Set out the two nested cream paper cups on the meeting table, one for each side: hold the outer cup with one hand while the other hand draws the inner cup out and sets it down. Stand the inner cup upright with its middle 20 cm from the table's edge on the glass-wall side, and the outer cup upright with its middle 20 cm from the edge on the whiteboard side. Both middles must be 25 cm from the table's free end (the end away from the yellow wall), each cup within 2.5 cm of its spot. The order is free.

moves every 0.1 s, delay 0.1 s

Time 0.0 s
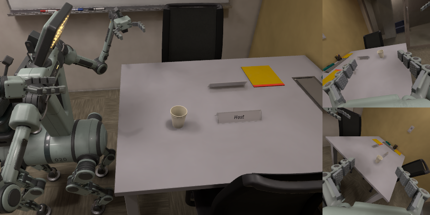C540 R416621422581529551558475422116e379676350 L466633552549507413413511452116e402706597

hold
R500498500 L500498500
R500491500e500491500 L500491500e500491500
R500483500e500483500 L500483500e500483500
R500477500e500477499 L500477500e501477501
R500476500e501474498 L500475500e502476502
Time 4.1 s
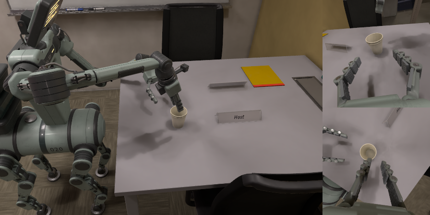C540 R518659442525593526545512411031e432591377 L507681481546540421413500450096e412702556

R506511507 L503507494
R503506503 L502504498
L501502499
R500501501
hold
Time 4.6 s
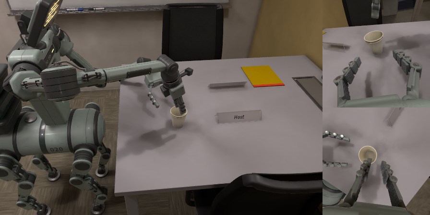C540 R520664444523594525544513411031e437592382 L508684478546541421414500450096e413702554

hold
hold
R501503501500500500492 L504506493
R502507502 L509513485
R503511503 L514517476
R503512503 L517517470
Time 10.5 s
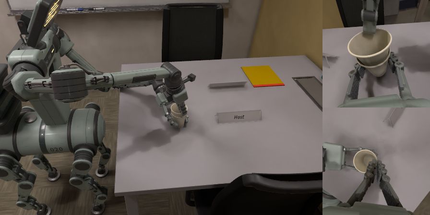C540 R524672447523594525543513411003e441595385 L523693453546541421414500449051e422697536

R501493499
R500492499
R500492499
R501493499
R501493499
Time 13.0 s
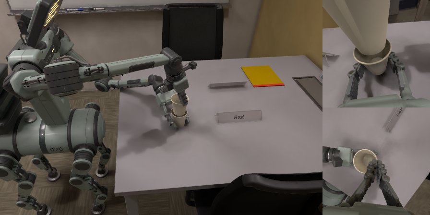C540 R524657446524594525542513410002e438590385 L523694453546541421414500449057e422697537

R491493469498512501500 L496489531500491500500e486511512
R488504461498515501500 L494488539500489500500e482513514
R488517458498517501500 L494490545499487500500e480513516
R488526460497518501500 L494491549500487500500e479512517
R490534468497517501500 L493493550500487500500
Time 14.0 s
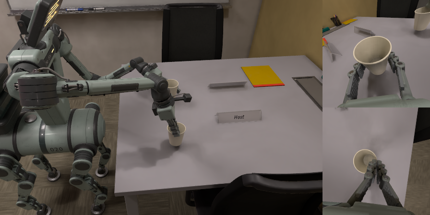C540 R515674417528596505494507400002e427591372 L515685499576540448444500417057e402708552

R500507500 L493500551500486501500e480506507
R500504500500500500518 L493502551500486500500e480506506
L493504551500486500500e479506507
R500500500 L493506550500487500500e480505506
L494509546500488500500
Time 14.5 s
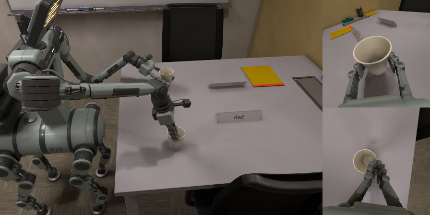C540 R515678416528596504493506400002e428592373 L511686527586540470467500406057e391712557

L494511540500490500500
L495513532
L496514524501498500500
L498513515
L499509507
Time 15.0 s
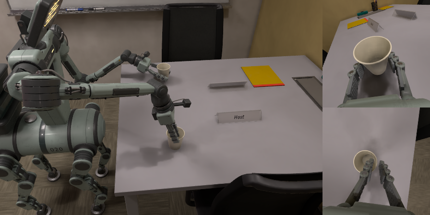C540 R515678416529596504493506400024e428592373 L508692547590540482480500402057e381713562

L500505503
L500503501500500500531
hold
hold
L500500500
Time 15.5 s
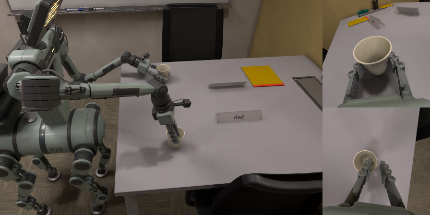C540 R515678416529596504493506400024e428592373 L507695549590540482480500402059e379713563

hold
hold
hold
hold
R499494500 L493498502
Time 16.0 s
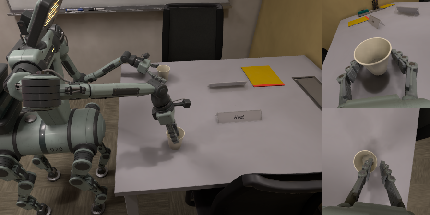C540 R515678416529596504493506400024e428592373 L507695549590540482480501402088e379713563

R497487500500500500540 L484496504
R493479501500500500540 L473493506
R488473501500500500540 L465490507
R480469502500500500540 L461484508
R475468503500500500540 L460479508
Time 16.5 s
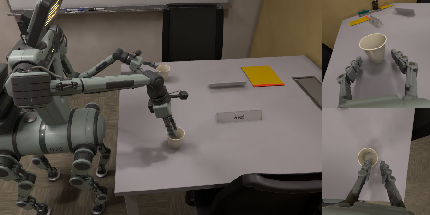C540 R511667416529596504494506400029e424589371 L494691552590540482480500402088e370713566

R474472503500500500537e478496488 L464476508
R474478502e480500488 L470475507
R479485501 L479479504
R484490502 L487484503
R492495501 L494491502
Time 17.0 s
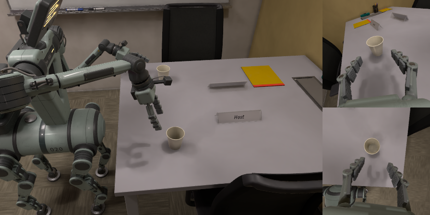C540 R498655418529595504494506400071e412587365 L478679555590540482480500402088e359711572

L498497501
R500501500
hold
hold
hold
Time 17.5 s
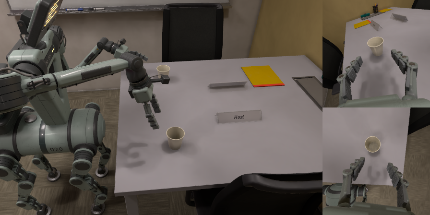C540 R496654418529596504494506400071e411587364 L477677556590540482480500402088e360710573

hold
hold
hold
hold
hold
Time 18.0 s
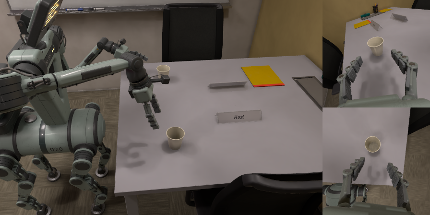C540 R496654418529596504494506400071e411587365 L477677555590540482480500402088e360710573

done
